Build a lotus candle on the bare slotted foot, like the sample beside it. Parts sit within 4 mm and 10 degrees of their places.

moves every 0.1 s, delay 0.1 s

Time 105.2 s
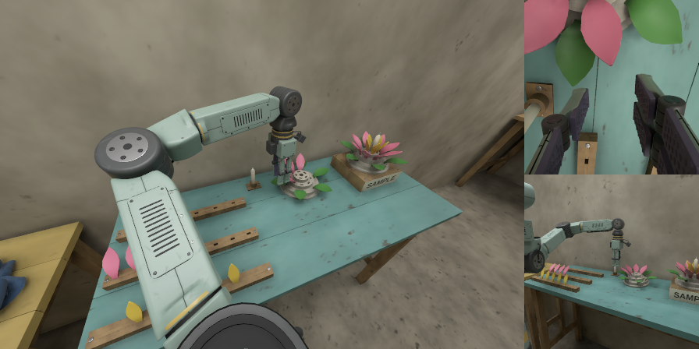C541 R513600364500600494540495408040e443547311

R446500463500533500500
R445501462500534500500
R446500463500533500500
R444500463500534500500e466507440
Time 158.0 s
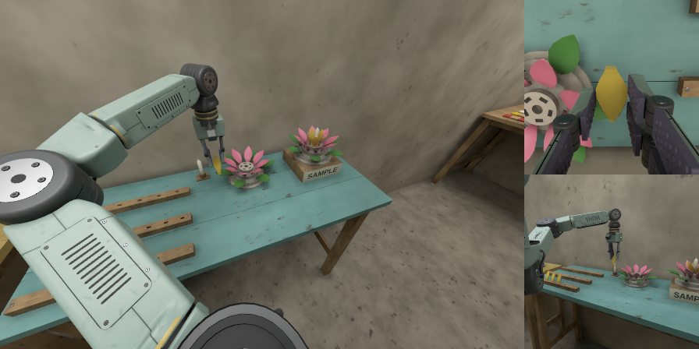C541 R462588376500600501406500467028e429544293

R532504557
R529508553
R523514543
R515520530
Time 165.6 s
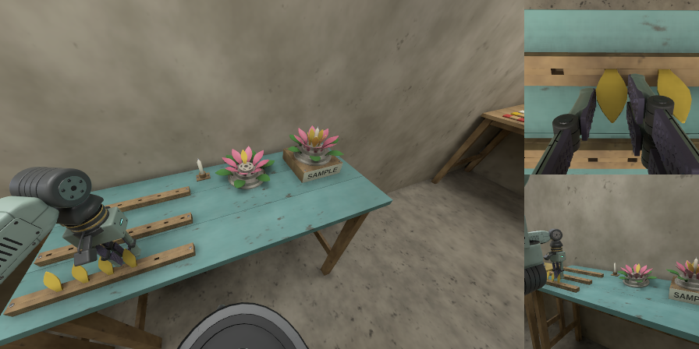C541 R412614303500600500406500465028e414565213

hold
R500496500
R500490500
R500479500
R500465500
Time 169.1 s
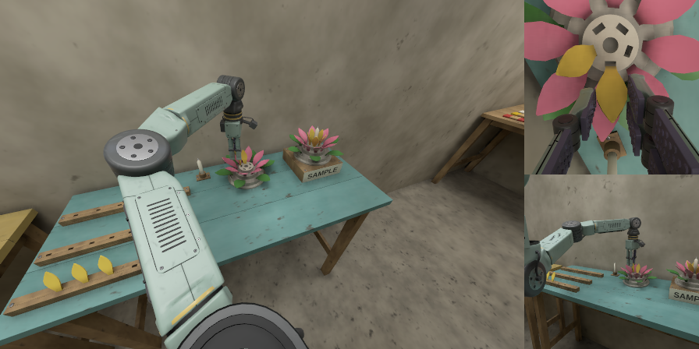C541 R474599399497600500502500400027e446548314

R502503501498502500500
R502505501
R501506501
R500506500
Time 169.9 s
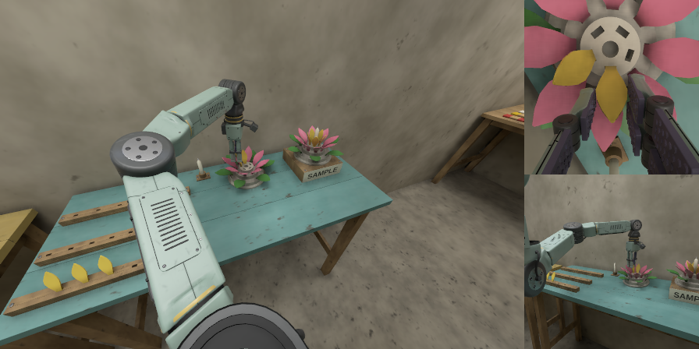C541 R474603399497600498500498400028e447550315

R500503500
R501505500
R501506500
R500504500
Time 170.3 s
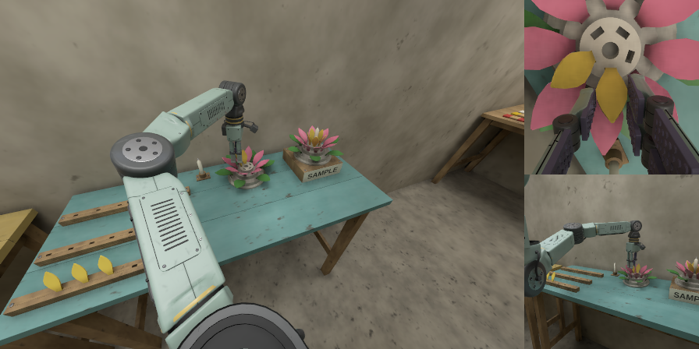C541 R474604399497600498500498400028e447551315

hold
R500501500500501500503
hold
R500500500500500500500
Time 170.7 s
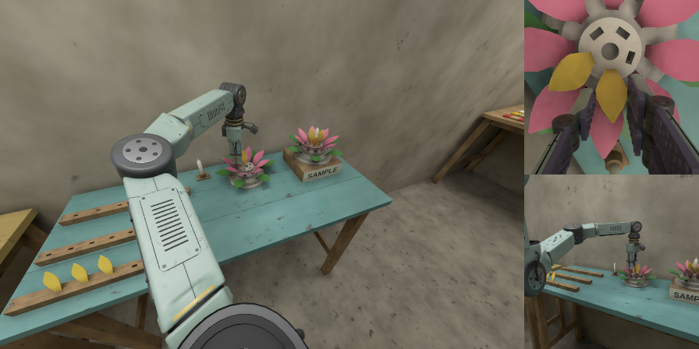C541 R474605399497600498499498400030e447551315

R500496500
R500491500
R500483500
R500478500
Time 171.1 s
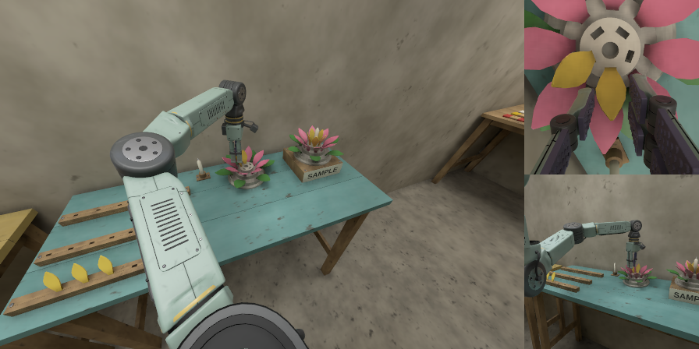C541 R474603399497600498500498400031e447550315

R500480500
R499487499500499500500
R495494495500494500500
R490498489500488500505
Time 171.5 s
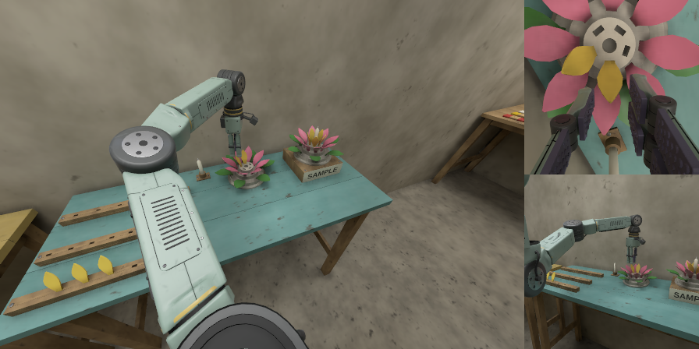C541 R474595399497600498501498400031e449547315

R480500478500476500500
R470500467500464500500
R461499458500454500500e460494459
R459499454500449499500e459498454
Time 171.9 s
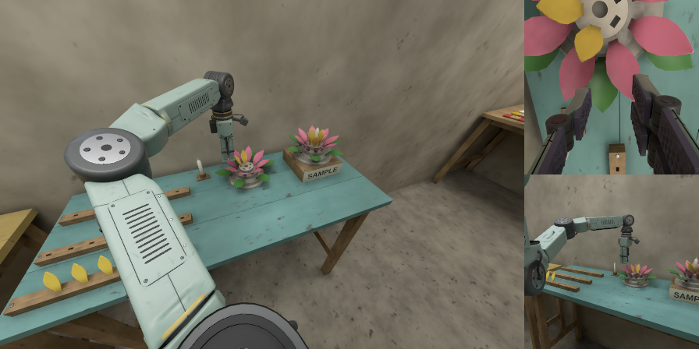C541 R465595388497600498539499408036e440544306

R456500451500446499500e459504450
R455500450500445499500e465500446
R455500450500445500500e469504447
R454500449499444500500e474501444
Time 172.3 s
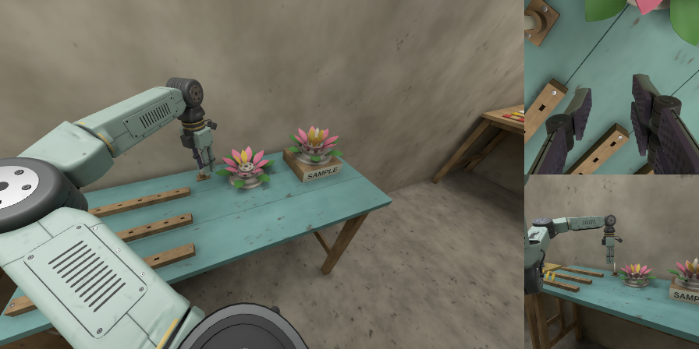C541 R447595369500600498592499460036e424545286

R455501450499444500500e480500444
R456500451500445500500e484503445
R455500450500445500500e488502444
R455500451499446500500e493499446
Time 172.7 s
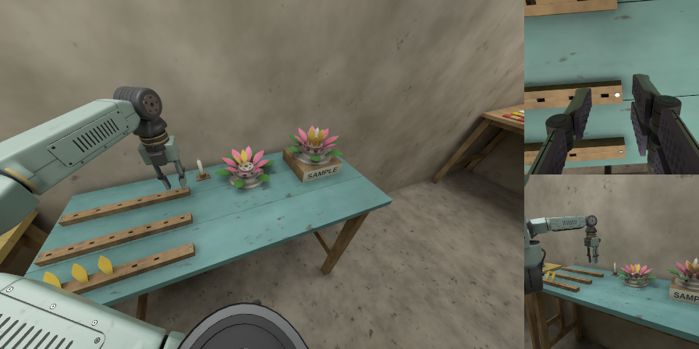C541 R429595348501600500593499537036e415545263

R455500451499445500500e495504448
R456500451499445500500e499504450
R455500450499445500500
R455500450499445500500e508494454
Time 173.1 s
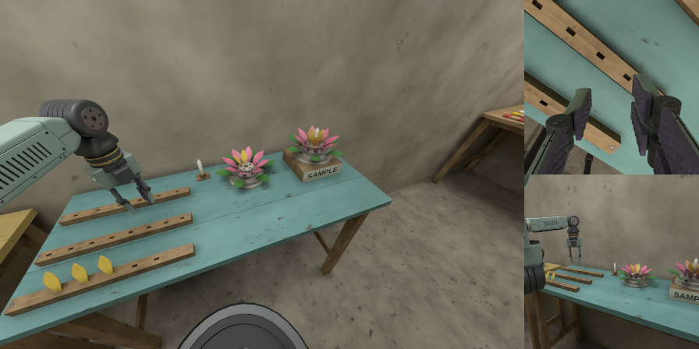C541 R411595328502600501540499592036e413546240

R456500451500446500500e506504458
R455500451499445501500e507505461
R456500451499445501500e511497466
R456500452499446500500e510499470
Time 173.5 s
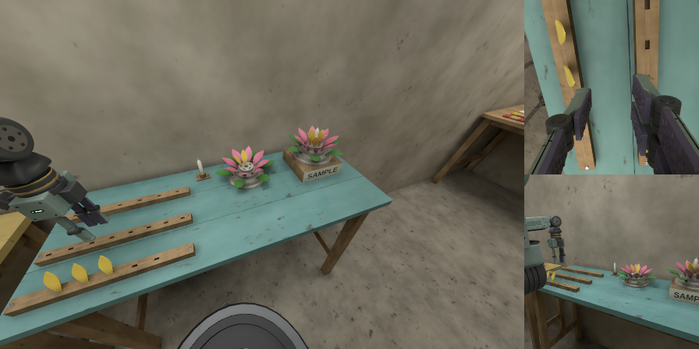C541 R392595307501600501464499593036e416547222

R456500452499446500500e507506475
R455501451499446500500e508504478
R457500451499446500500e510497482
R457500452499447501500
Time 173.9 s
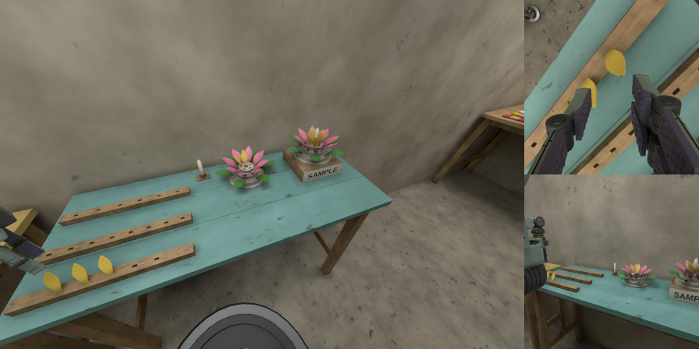C541 R374596287501600501409500542036e420547211

R459506455499450501500
R465513461499457500500
R476516473499469500500
R485515484499481501500
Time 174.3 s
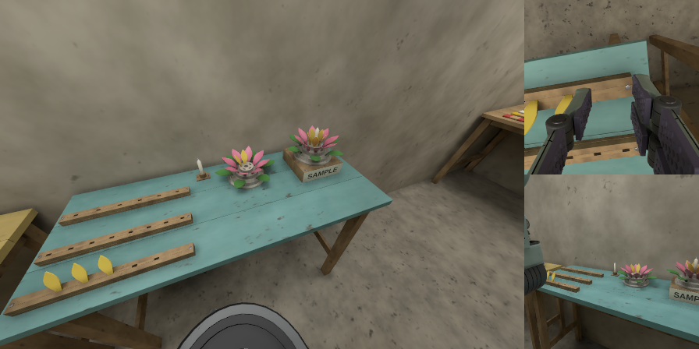C541 R359599269501600500403501476036e423546206

R493509493500491501500
hold
R500500500
hold
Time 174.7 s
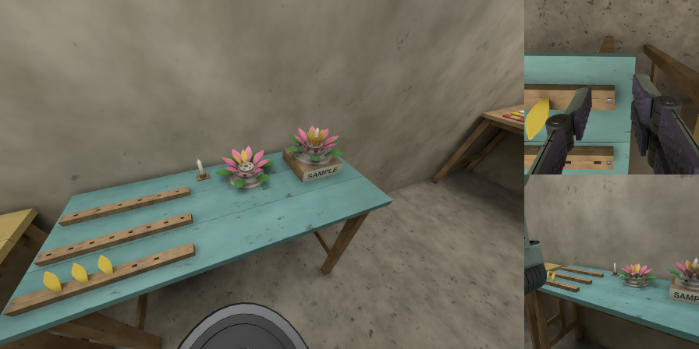C541 R356602266500600500407500464036e423547205

hold
Re497508499
Re495513498
hold
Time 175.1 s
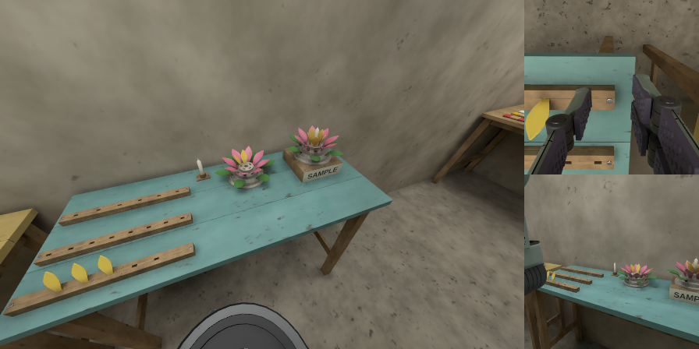C541 R356602266500600500406500465036e422548205

hold
hold
hold
B502495500
B505488500
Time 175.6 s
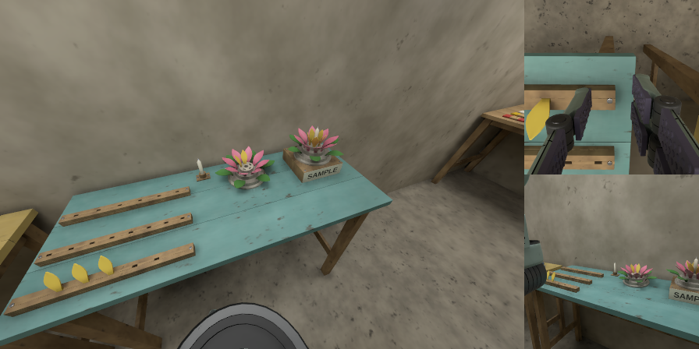C541 R356602266500600500406500465036e422551205

B508480500
B510474500
B513468499
B515464499
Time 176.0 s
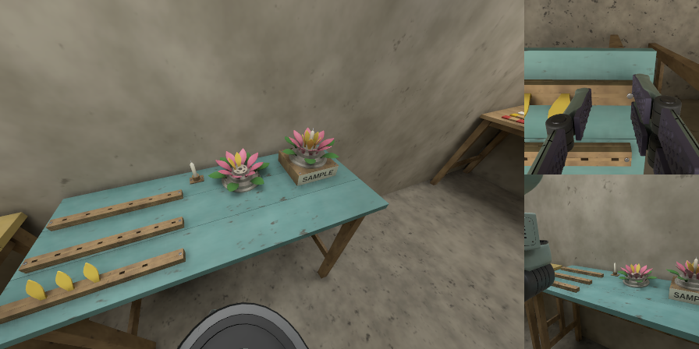C541 R356602266500600500406500465036e420551204

B516460499
B516458500
R500500500 B517458500
B517458500
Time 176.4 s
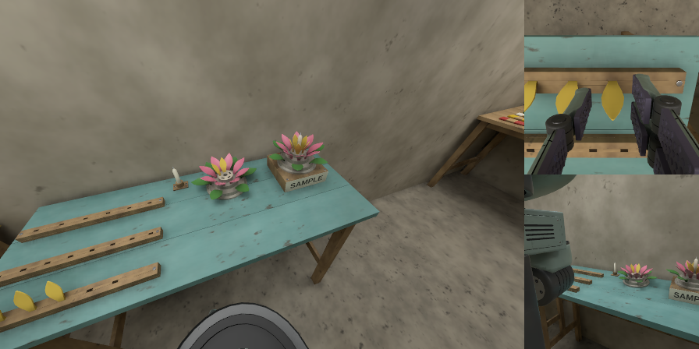C541 R356602266500600500406500465036e420551203

B516460499
B515463499
B513467500
B511473500
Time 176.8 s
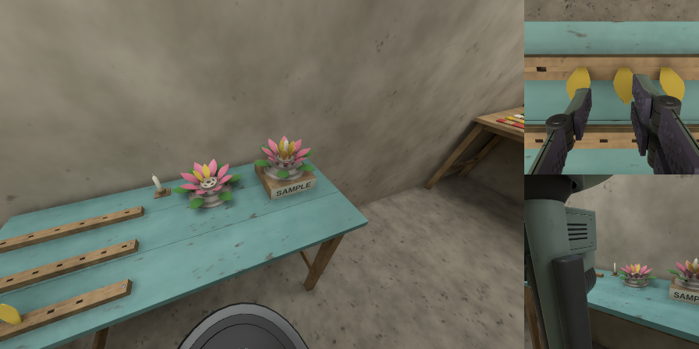C541 R356602266500600500406500465036e420551204

B508480500
B505486500
hold
hold
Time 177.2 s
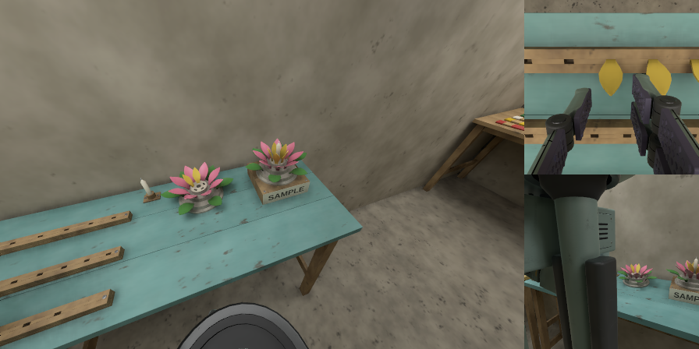C541 R356602266500600500406500465036e421551204

hold
hold
hold
R500508500
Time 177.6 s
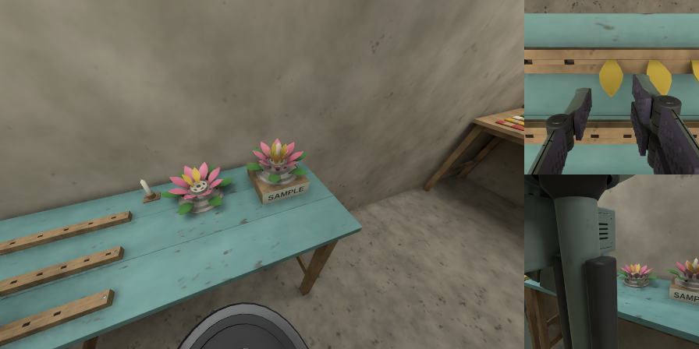C541 R356602266500600500406500465036e421551204

R499517500500499500500
R499521500
R500518501
R500516500
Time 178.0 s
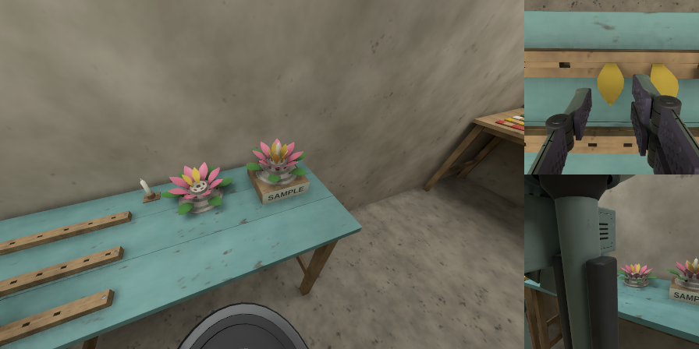C541 R356608266500600500407500464036e421553204

R500514500
R500511500
R500507500
R500503500
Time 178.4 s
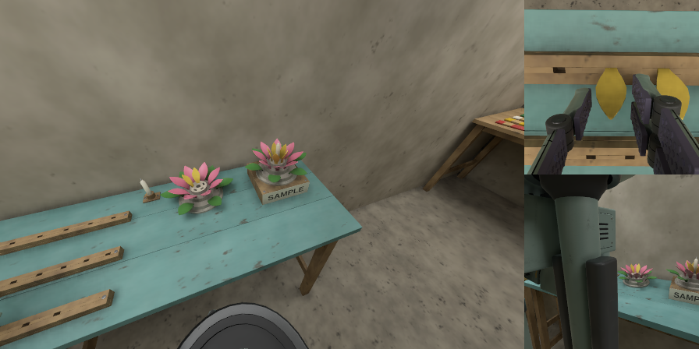C541 R356613267500600500407500464036e421556203

hold
hold
R500500500500500500491
hold
hold
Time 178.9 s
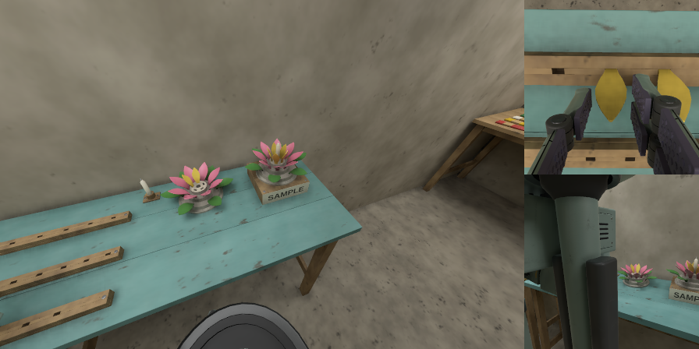C541 R356614267500600500407500464034e420556203

hold
R500499500
R500493500
R500485500
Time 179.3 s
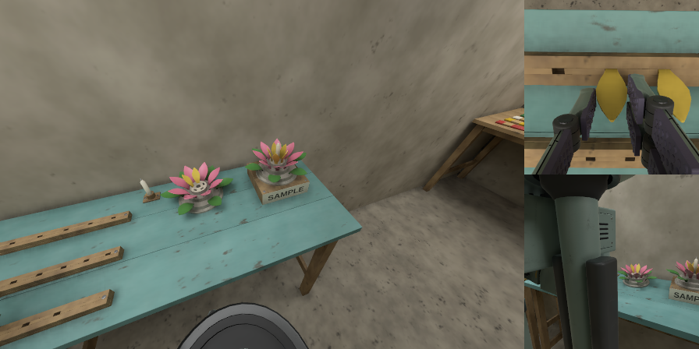C541 R356614266500600500407500464027e420556203

R500471500
R501460501500501500500
R504453505500505500500
R509455510500512500500
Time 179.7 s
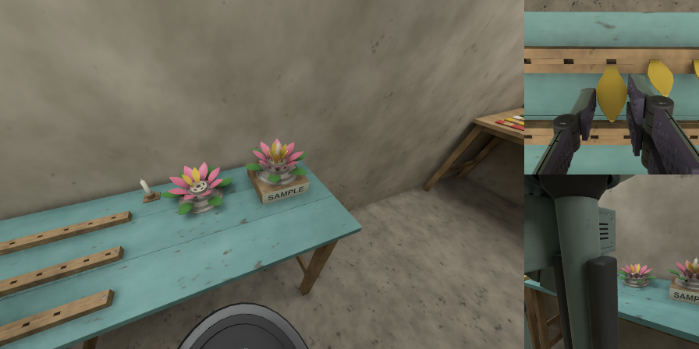C541 R356601267500600500406500465027e421551205

R517465520500523500500
R526477529500534500500
R534490538500545499500
R537497543500550499500e492507511
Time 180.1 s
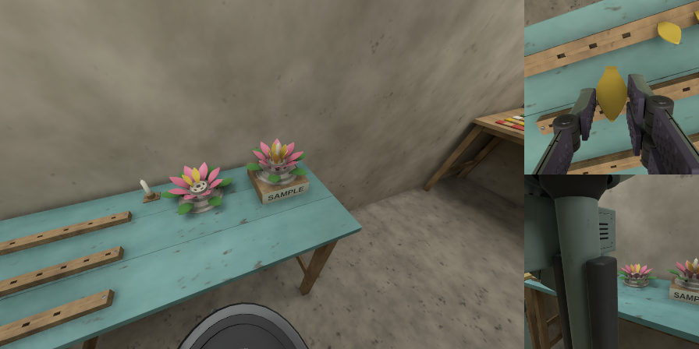C541 R364588276500600501400500502027e422545208

R539500545501553499500e489510514
R540500545501553500500e488510518
R540500545500553500500
R540501545500553499500
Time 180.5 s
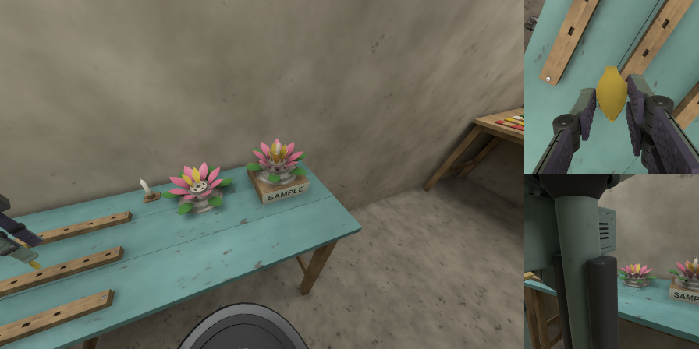C541 R380587294500600501428500569027e419548214

R540501545500554498500
R540500545501554499500
R539500545501552499500
R540500546500554499500e493500541
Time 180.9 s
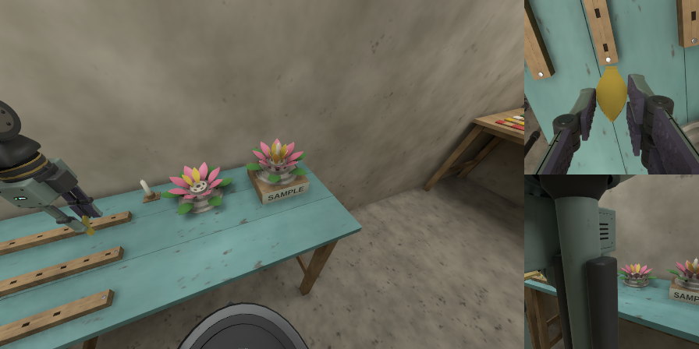C541 R397588313502600500496500600027e414550226

R539500545500553499500e497494542
R539500544500553499500e499496543
R540500545500554499500e499502548
R539500544500552500500e500507549
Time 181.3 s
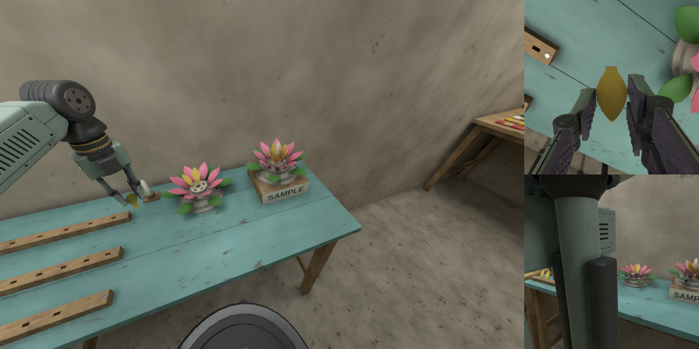C541 R413587332502600498566501575027e412549244

R540500545501553500500e505500549
R538500544500552499500e511492546
R534500540500547500500
R530501534500540500500
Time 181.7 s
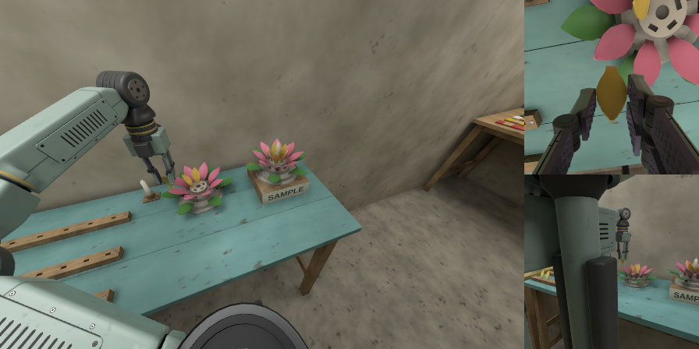C541 R429588350500600496600500509027e414549264

R521507524501529500500
R513513515501519500500
R506520507
R502522502500502500500
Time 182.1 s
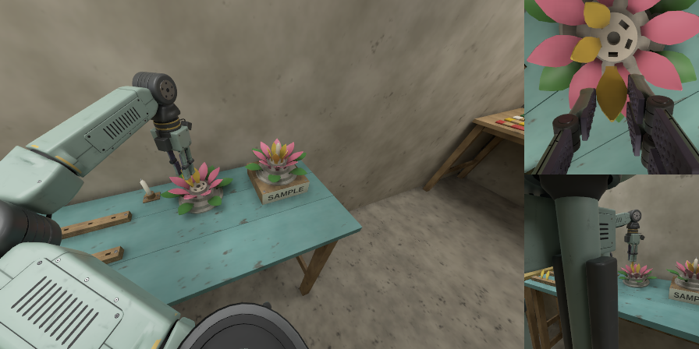C541 R437591359498600496596500472027e417551276

R500518500
R499511500
hold
R500501499
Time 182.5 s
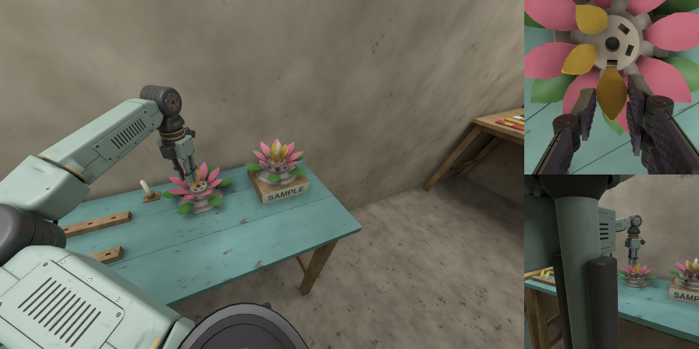C541 R437598360499600496596500472027e416555276

hold
hold
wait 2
R500503501500500499500
R501506502
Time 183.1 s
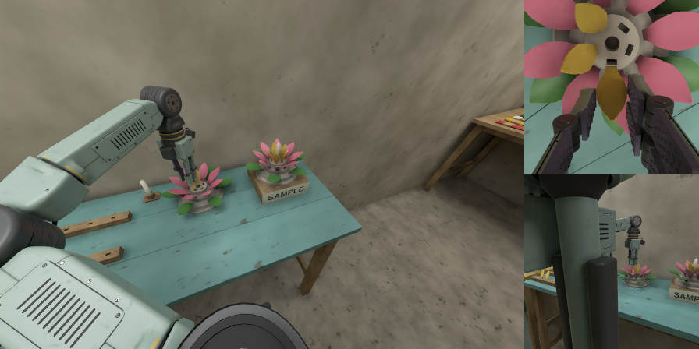C541 R437598359499600496596500472027e415555276

R501507502
R501506500
R500505500
R500505500
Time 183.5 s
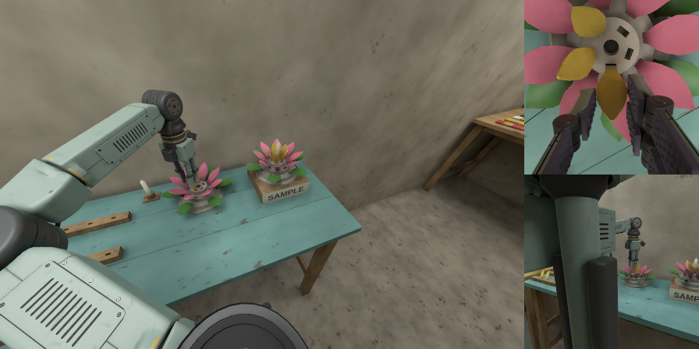C541 R437600360499600496596500472027e415556276

R500505500
R500505500
hold
hold
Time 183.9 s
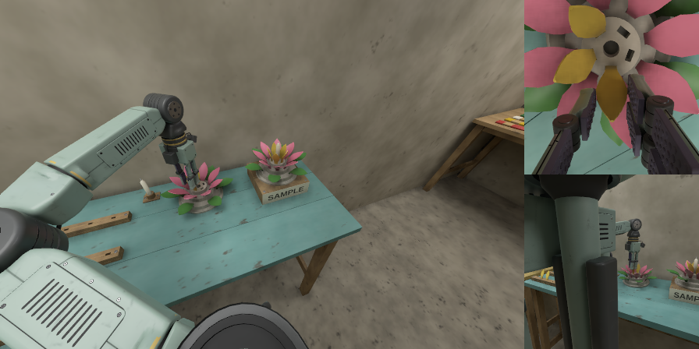C541 R437602360499600496596499472027e415557276

hold
R500502500
R500504500
R500505500
R500504500
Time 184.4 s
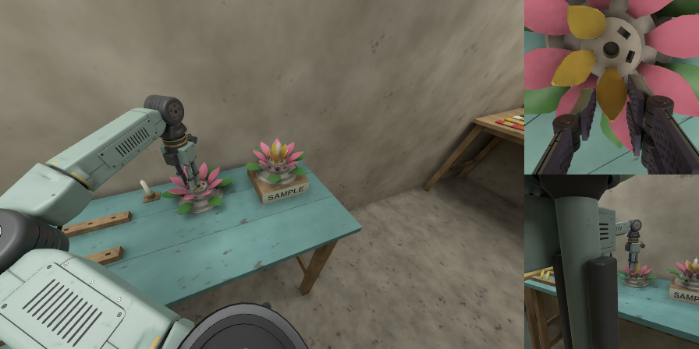C541 R437603360499600496596499472027e415558276

R500503500
R500502500500501500503
hold
R500499500
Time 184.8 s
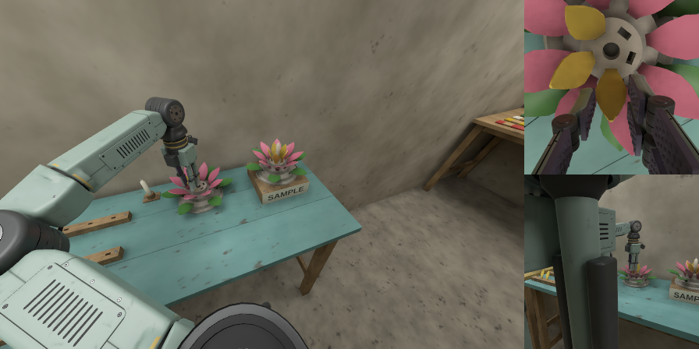C541 R437605360499600496596500471030e414558276

R500496500
R500491500
R500484500
R500479500
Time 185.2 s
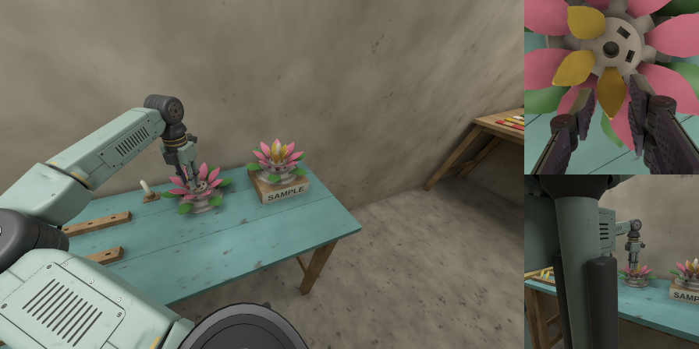C541 R437602360499600496596500471030e415558276

R500481500
R500487499500499500500
R495494495500494500500
R489498489500487500505
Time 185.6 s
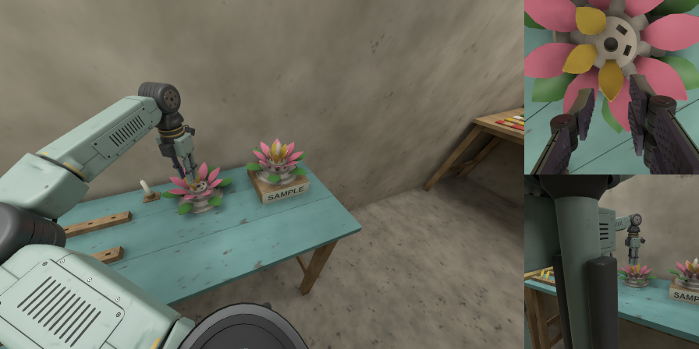C541 R437595360499600497596500472031e416554276

R479500479500476500500
R470500469501465500500
R461500460501456500500
R456500455500451500500
